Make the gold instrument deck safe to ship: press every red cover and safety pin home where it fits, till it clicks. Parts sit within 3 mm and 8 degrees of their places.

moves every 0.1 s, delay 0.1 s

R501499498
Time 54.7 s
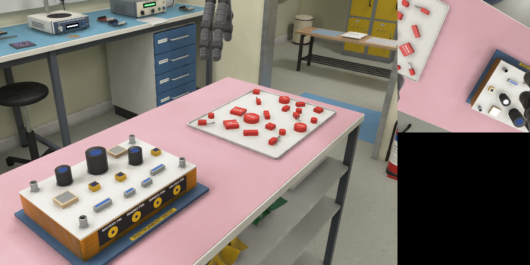C528 R515560496499600500471500404152t500408677i515590678m485590678e613458547

B501504497
B504513488
R500498497 B508525476
B513537466
B516546457
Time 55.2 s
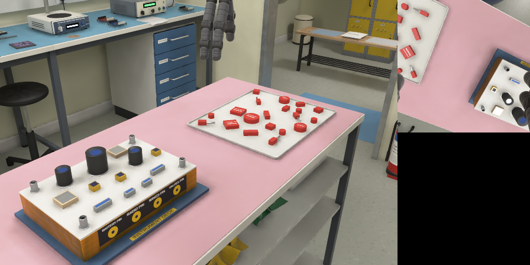C528 R516560497499600500467499406152t500408677i515590678m485590678e615458543

B519553450
B520557446
B521559445
B520558446
B518553451
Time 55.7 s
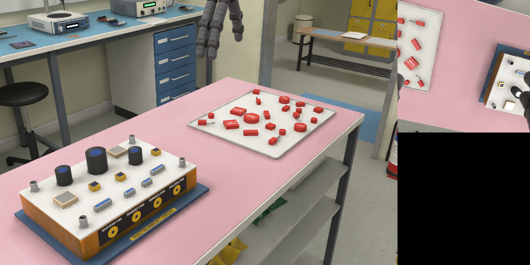C528 R518560497499600500447499415152t500408677i515590678m485590678e626458521

B516545459
B512535467
B508524478
B504511490
hold
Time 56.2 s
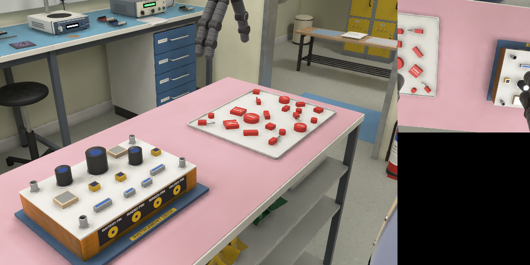C528 R519560498499600500439499421152t500408677i515590678m485590678e630459511

hold
hold
hold
hold
hold
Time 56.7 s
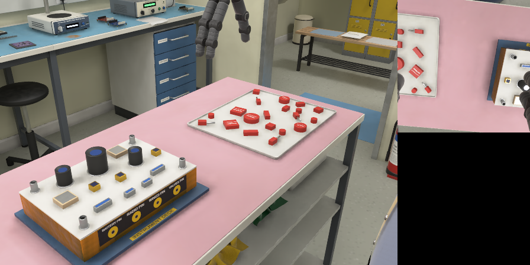C528 R519560498499600500439500421152t500408677i515590678m485590678e629458510

hold
hold
R500499498
hold
Re499499504
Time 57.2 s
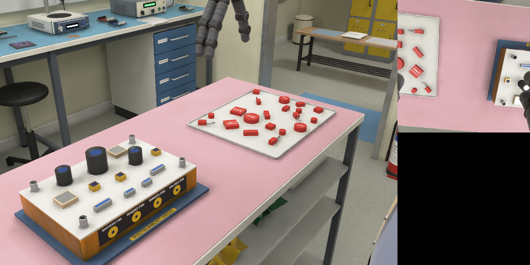C528 R519561498499600500439500421152t500408677i515590678m485590678e629458511

hold
Re499497505
Re498497506
Re498495507
Re498495507
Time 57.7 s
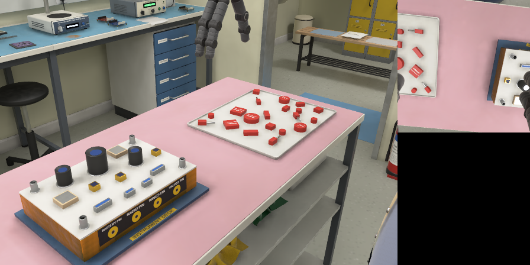C528 R519561498499600500439500421152t500408677i515590678m485590678e628456512

R501499498e498494507
Re498494508
Re497494508
Re496493508
Re496491509
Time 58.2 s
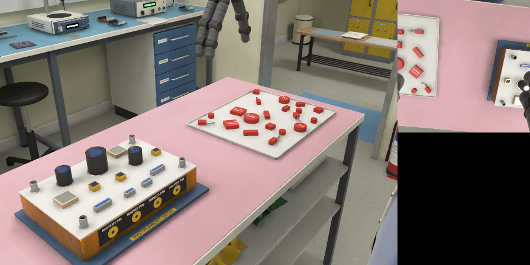C528 R519561498500600500439500421152t500408677i515590678m485590678e626451515

Re496491509
Re496491509
Re496491509
Re495491509
Re495492509
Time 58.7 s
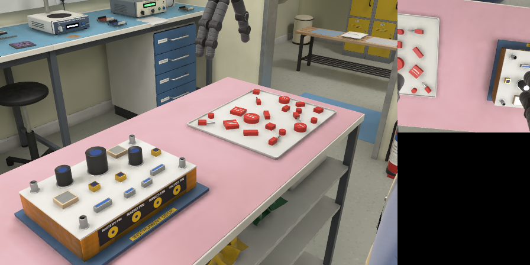C528 R519561498500600500439500421152t500408677i515590678m485590678e623444519

Re496492509
Re496491509
Re495491509
Re495490508
Re495491508
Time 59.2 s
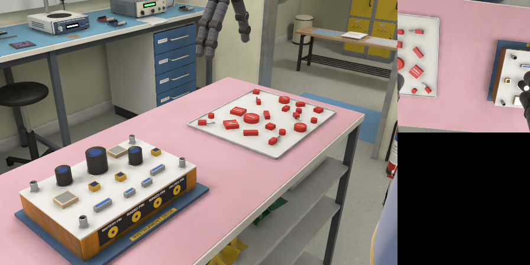C528 R519561498500600500439500421152t500408677i515590678m485590678e620438523

Re495492508
Re495492508
R501499498e495492508
Re495491507
Re494492507
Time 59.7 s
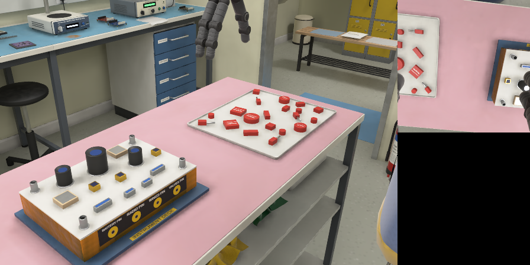C528 R519561498499600500439500421152t500408677i515590678m485590678e617434525

Re494492507
R501498498e495492507
Re495492507
Re494492507
Re494492506
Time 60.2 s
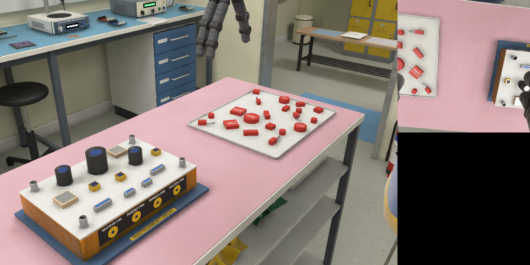C528 R519561498499600500439500421152t500408677i515590678m485590678e613427528

Re495494506
Re497496505
Re498497504
R501498498e498498504
R500497498e499498504
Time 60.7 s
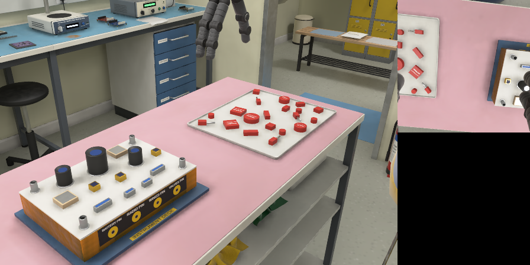C528 R519561498499600500439500421152t500408677i515590678m485590678e610423530

Re499499503
hold
hold
hold
hold
R506499502e509512510
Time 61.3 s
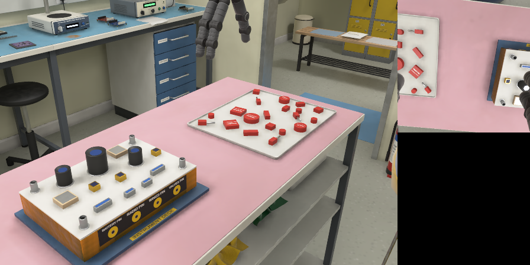C528 R519561498499600500439499421152t500408677i515590678m485590678e610422530

R514501508500501500500e520523518
R524504516500503500500e533534524
R531505522500504500500e541533521
R540506528500505500500e548525515
R546507532501506499500e553518511
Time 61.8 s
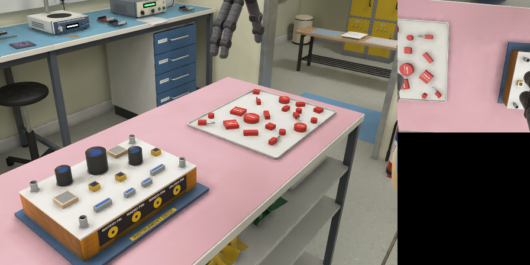C528 R533563508499600499435499424152t500408677i515590678m485590678e629436540

R549507534501506499500e558519509
R550508535501506499500e559521506
R551509537501506499500e562525504
R550509537500506499500e560527501
R549509536500506499500e557526498
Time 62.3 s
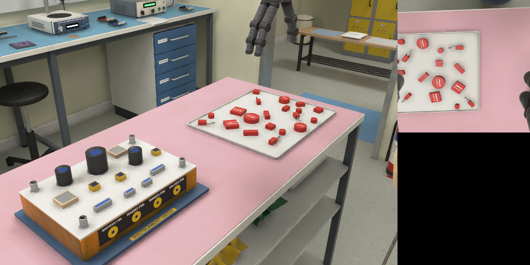C528 R557568526499600500427499431152t500408677i515590678m485590678e655444543

R547508534501506499500
R541506529501505499500e547534496
R533505523501504499500e538533496
R523503517502503499500
R514501511
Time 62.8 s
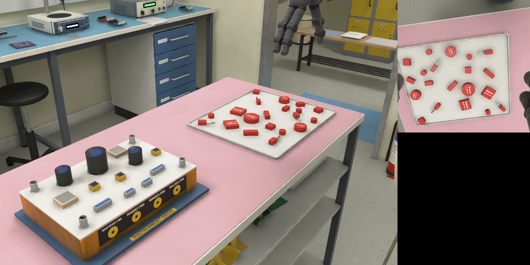C528 R580573543499600499421499438152t500408677i515590678m485590678e683461541

R506499504501501499500
hold
R500498498
hold
hold
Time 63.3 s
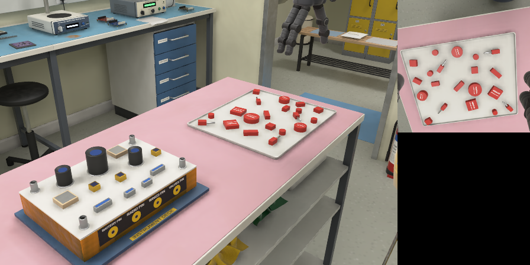C528 R582573545500600500420500439152t500408677i515590678m485590678e686463540

hold
R500497498
R500496497
hold
R500498497
hold
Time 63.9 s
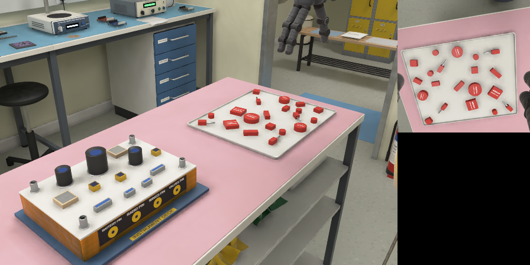C528 R582573545500600500420500439152t500408677i515590678m485590678e687463540

hold
R500491498t500506500i500494500m500494500
R497485498500498500500t500512500i500488500m500488500
R486491496500490500500t500511500i500489500m500489500
R474504494500482500500t500510499i500490499m500490499
R465523493500476500500t500507500i500489500m500489500e458487510
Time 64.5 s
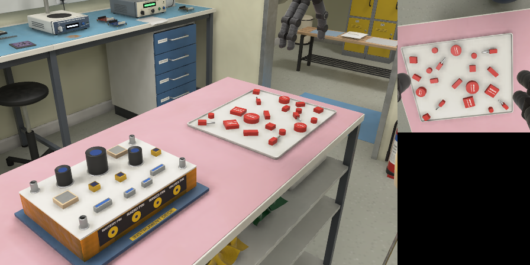C528 R578570544500600500427500432136t500420677i515578679m485578679e680460541

R461539493500473500500t500506500i500489500m500489500
R462549493500473500500t500506500i500488500m500488500
R466553493500475501500t500507500i500489500m500489500e452510511
R468554493500476502500t500507500i500489500m500489500e452513509
R470554493500478502500t500508500i500488500m500488500e454518508
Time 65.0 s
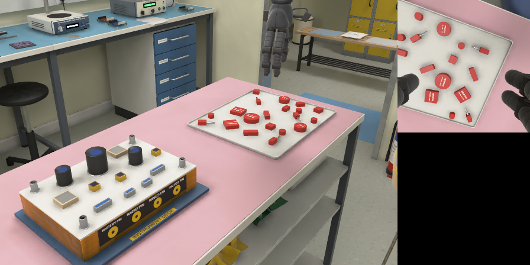C528 R558594541502600500467500406108t500431677i515561678m485561678e650459547

R472555494500480502500t500508500i500488500m500488500e457523507
R475555494500482502500t500509500i500488500m500488500
R481549495501486502500t500509500i500488500m500488500e473537505
R488541496501491502500t500509500i500488500m500488500e490543505
R495529498500495502500t500509500i500488500m500488500e503541504
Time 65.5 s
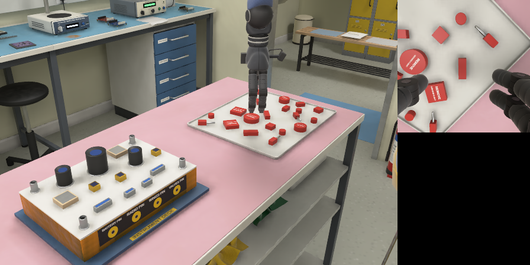C528 R545623539501600500499500400078t500443677i515543678m485543678e630475550

R500517499t500511500i500488500m500488500e507531502
R501508499t500511500i500488500m500488500e505519501
Rt500512500i500494500m500494500
Rt500512500i500495500m500495500
R500499498t500513500
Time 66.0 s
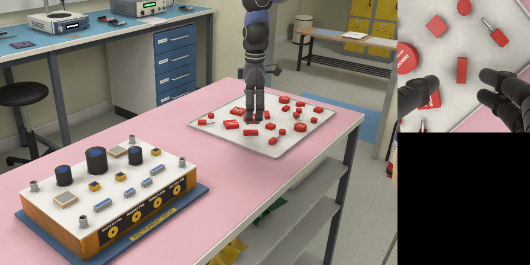C528 R544630539500600500501500400046t500460677i515528678m485528678e632483551

Rt500502499
Rt500503499i500496499m500496499
R501500499501500500500t500507498i500493498m500493498
R501502500t500505500i500501500m500501500e500510500
R501504500t500504501i500503501m500503501
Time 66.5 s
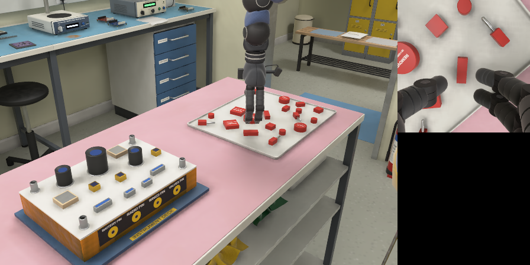C528 R544630539500600500501500400029t500471676i515522677m485522677e633484551

R501506500t500501501i500504501m500504501e505514501
R500505499e505515501
R501505499e503514500
R501505499e503515500
R501505498
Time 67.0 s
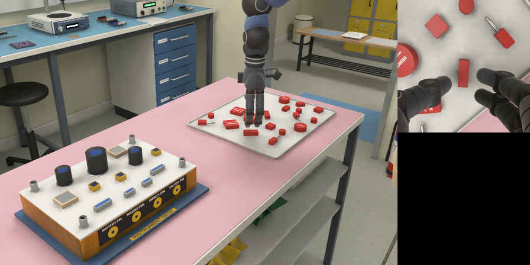C528 R544634540500600500501500400031t500472677i515526678m485526678e635490551

R501510498e501513500
R501520499e497517499
R501522499
R499514500
R500508498
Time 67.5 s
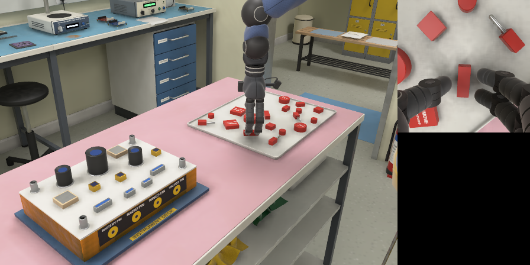C528 R544642540500600500501500400031t500472677i515526678m485526678e633497551

hold
hold
Rt500505500i500495500m500495500
hold
hold
